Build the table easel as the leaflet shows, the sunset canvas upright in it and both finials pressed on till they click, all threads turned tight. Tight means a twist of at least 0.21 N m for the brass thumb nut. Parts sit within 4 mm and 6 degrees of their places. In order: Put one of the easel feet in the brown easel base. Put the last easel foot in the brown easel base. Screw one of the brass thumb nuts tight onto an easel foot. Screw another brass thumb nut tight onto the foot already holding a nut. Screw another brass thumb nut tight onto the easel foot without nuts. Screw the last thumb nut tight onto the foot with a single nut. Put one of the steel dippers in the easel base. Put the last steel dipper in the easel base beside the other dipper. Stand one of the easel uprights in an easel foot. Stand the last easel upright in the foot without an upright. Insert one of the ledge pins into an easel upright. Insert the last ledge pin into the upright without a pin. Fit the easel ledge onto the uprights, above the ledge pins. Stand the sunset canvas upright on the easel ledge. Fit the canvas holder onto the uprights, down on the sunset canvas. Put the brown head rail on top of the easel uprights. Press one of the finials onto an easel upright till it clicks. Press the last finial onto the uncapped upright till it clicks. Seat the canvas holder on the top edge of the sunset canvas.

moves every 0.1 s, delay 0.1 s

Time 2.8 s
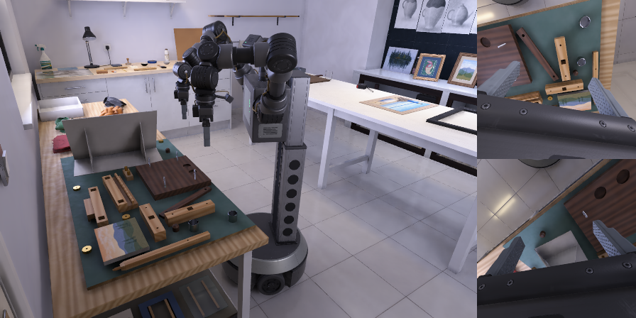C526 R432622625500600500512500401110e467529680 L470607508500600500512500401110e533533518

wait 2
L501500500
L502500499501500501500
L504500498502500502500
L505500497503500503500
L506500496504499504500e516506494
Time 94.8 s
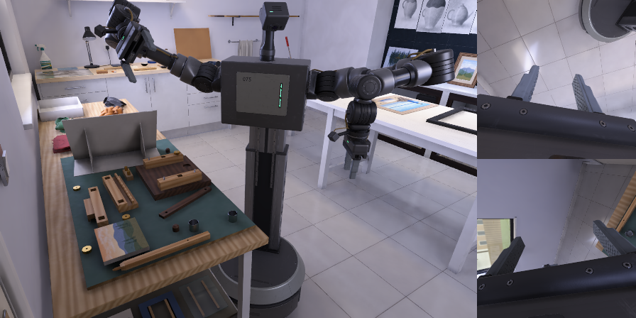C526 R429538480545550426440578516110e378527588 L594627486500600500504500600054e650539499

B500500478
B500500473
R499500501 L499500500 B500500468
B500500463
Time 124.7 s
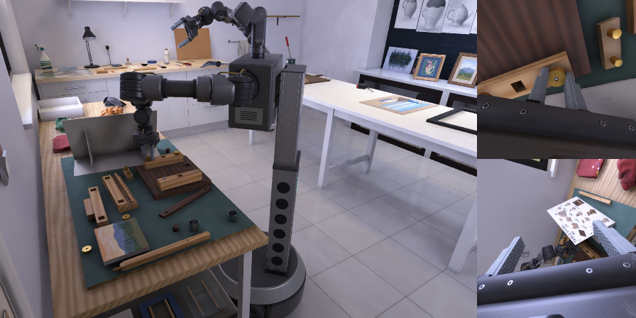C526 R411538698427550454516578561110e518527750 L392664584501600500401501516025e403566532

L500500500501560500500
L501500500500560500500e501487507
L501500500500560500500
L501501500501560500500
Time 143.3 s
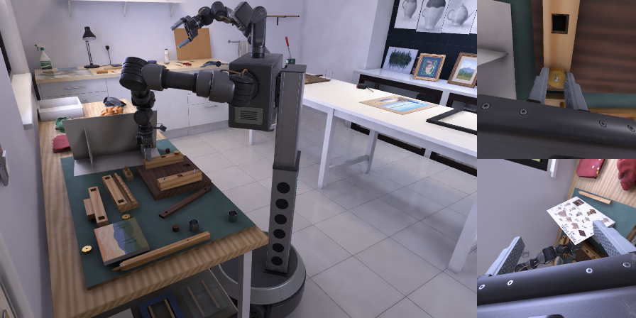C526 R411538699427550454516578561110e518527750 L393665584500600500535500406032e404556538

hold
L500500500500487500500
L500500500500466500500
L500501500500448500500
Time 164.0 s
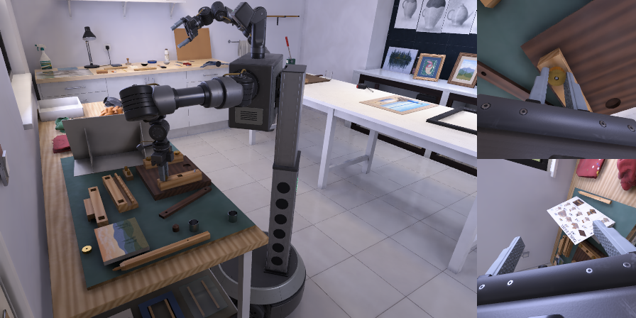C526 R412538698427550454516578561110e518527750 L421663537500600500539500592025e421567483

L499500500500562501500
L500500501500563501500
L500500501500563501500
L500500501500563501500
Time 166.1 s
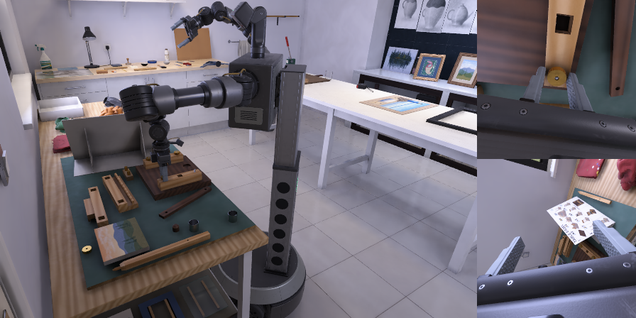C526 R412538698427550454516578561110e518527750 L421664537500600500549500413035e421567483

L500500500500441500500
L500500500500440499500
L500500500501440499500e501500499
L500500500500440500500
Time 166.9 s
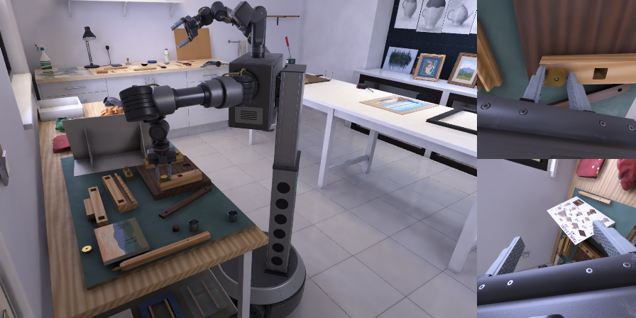C526 R411538698427550454516578561110e518527750 L421664537500600500589500547035e421567483

Re501500500 L500500500500440500500e500499500
L500500500500440500500
L500499500500440500500
L500499500501439500500
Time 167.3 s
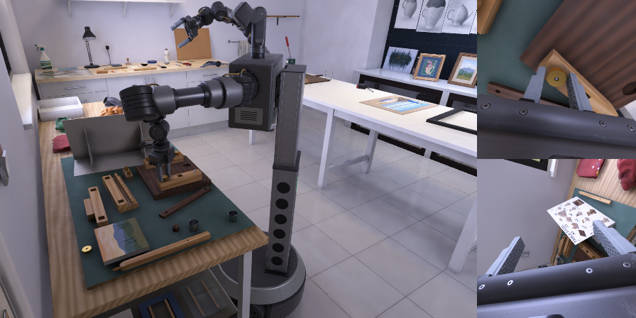C526 R412538698427550454516578561110e518527750 L421664537500600500539500592035e421567483

Re500500500 L501500500501440500500e501499499
L501500499500440499500
L500500500500440499500
L500500500500439499500
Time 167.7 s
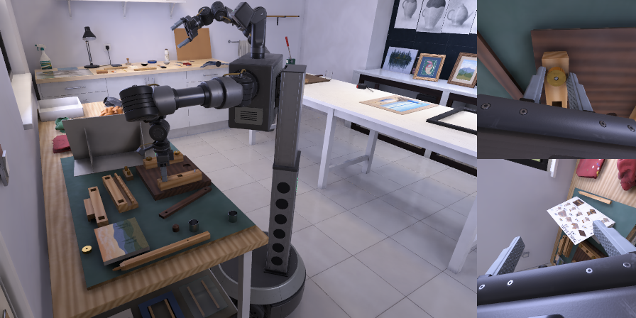C526 R412538698427550454516578561110e518527750 L421664537500600500463499593035e421567483

L500500500500440500500e500500501
L500500500500439500500
L500500500500440500500
Re501500500 L500500500500440499500e500499500
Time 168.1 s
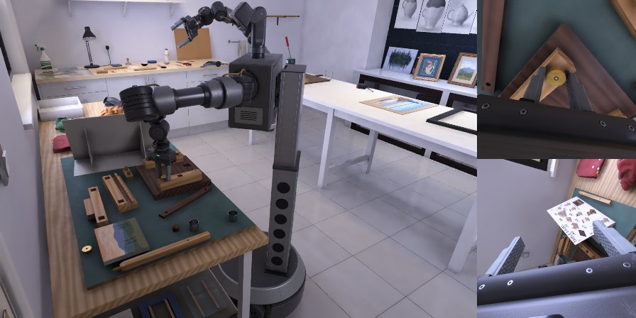C526 R411538698427550454516578561110e518527750 L421664537500600500408500538035e421567483

L500500500500439499500
L500500500500439500500
Re500500500 L500500500500440500500e500499500
L500500500500440500500
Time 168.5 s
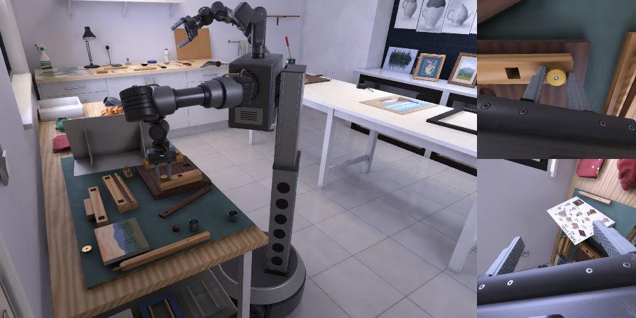C526 R411538698427550454516578561110e519527750 L421664537500600500412500452035e421568483

L500499500501440500500
L501500500501452500482
L500500500500473500500
L500500500
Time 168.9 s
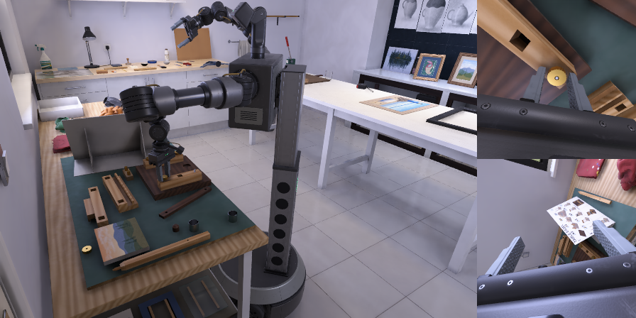C526 R411538699427550454516578561110e519527750 L421664537499600500459500409035e421568483

hold
L500500500500500500500
hold
L500500500500512500500
L500500500500533500500e499498502
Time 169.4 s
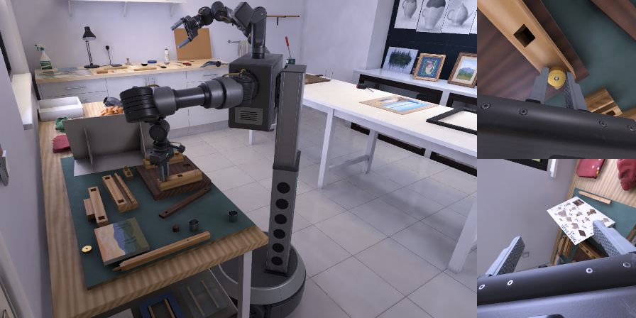C526 R411538698427550454516578561110e519527750 L421664537500600500466500406025e421568483

L500500500500551500500
L500500500500558500500
L500500500500559500500e499499502
L500500500500560501500
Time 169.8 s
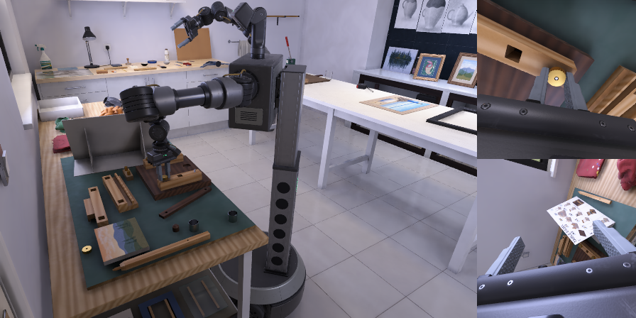C526 R411538698427550454516578561110e519527750 L421664537500600501417500444025e421568483

L500500500500561501500
L500500500500560501500
L500500500500560501500e499499502
L500500500500560501500
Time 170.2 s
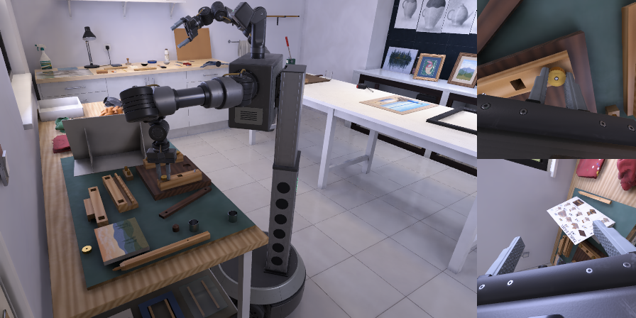C526 R411538698427550454516578561110e519527750 L421664537500600501402500520025e421568483

L500500500500561501500
L500500500500561501500e499500502
L500500500500560501500
L500500500500560501500
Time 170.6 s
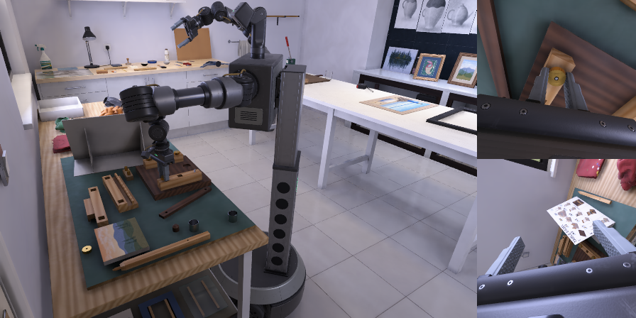C526 R411538698427550454516578561110e519527750 L421664537501600500445500584025e421567483

L499500500500560501500e500499499
L499500500501560501500
L500500500501560501500
L500500500501560501500e501499499
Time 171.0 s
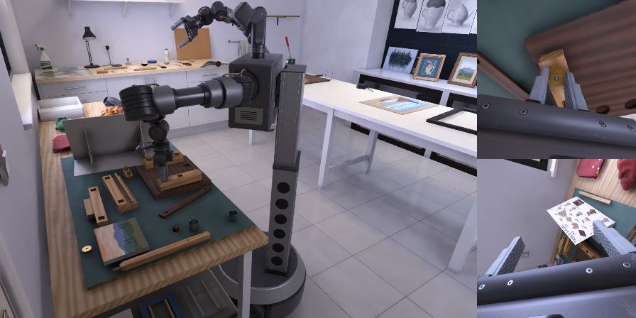C526 R412538698427550454516578561110e519527750 L421664537501600500511500599025e421567484

L500500500501561501500
L500500500501560501500
L500500500501560501500
L500500500500560501500e500500500
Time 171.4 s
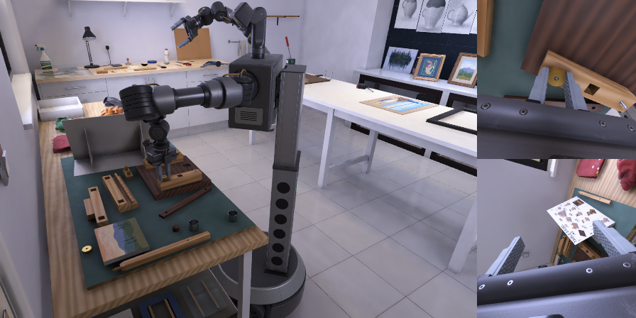C526 R411538699427550454516578561110e519527750 L421664537500600500584500555025e421567483

L500500500500560500500
L500500501500560500500
L500500501500560501500e499499502
L500500500500561501500
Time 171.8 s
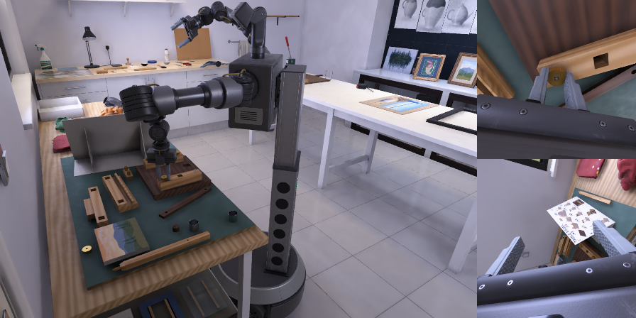C526 R411538698427550454516578561110e519527750 L421664537500600500598500480025e421567483

L500500500500561501500
L500500500500560501500
L500500500500549501500e499498502
L500500500500528501500
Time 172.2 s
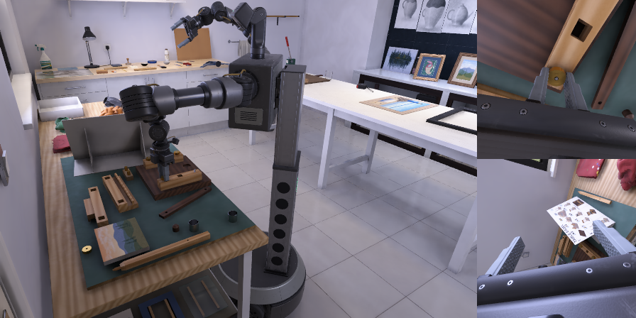C526 R411538699427550454516578561110e519527750 L421664537500600500563500422025e421567483

hold
hold
L500500500500500500500
hold
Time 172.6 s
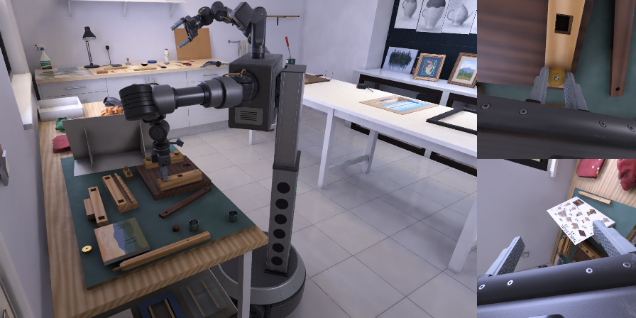C526 R412538698427550454516578561110e519527750 L421664537500600500542500409025e421566484

hold
L500500500500500500510
hold
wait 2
L500500500500497500500
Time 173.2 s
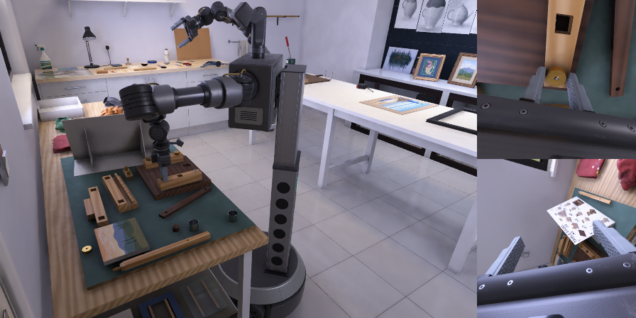C526 R411538698427550454516578561110e519527750 L421664537500600500542500409035e421567484

L500500500500478500500
L500500500500457500500
L500500500500443500500
L500500500500440500500
